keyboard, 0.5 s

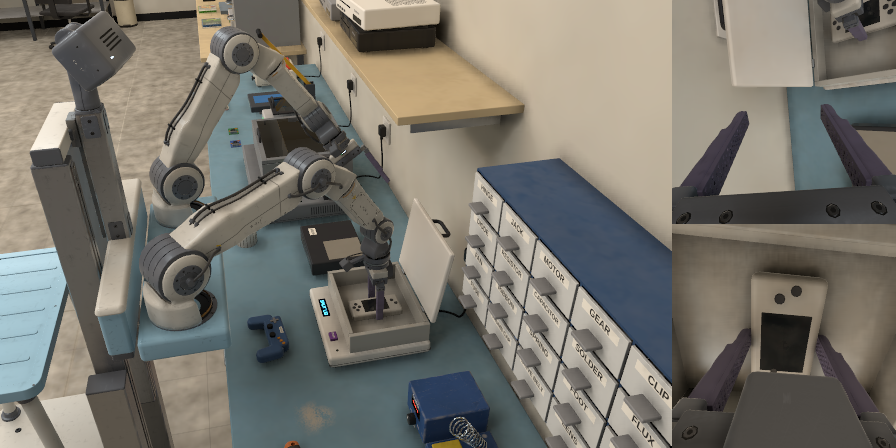R 83 1042 1261, 0 100 0, 21 0 -98, 70. L 81 792 1447, 60 77 -22, -80 58 -17, 80. Camera 1104, -1 53 85, 100 2 0

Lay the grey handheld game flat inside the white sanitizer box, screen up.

R> z10
